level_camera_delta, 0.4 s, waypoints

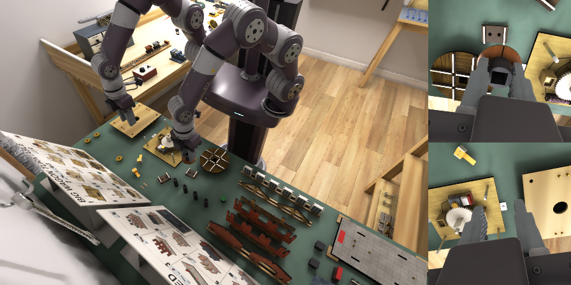R -328 576 588, 1 100 -1, -82 1 57, 35. L -90 633 463, 1 100 0, -82 1 57, 27. Base. Camera 1508, 1 77 64, 100 -1 0

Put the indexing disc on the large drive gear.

R473490499500500501500 L407506624500500500489 B500500500
